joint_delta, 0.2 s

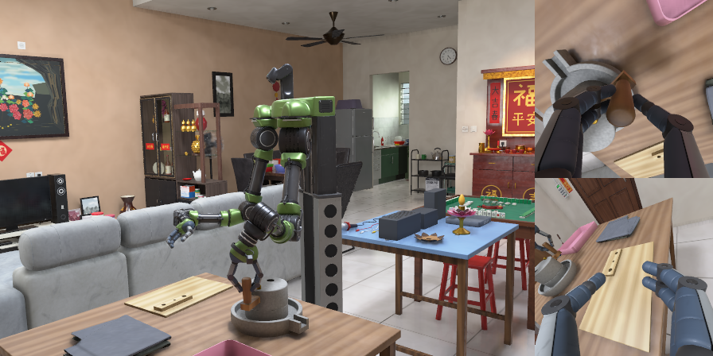R joints 0 8 88 -92 98 -144, 563 5 988, 44 81 -37, 74 -57 -36, 50, tips 0 -34 146, 12 33 147, -12 33 147. L joints 58 25 90 35 -96 126, 419 649 975, -3 -2 -100, 99 -11 -2, 21, tips 0 18 145, 12 -19 146, -12 -20 146. Torso joints 673. Base. Camera 776 2094 1502, -29 -95 -12, -96 29 -3

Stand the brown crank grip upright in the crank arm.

R500500500500500500501t500500500i500500500m500500500 L500502503500495503499t500501500i500499500m500499500 B500500500
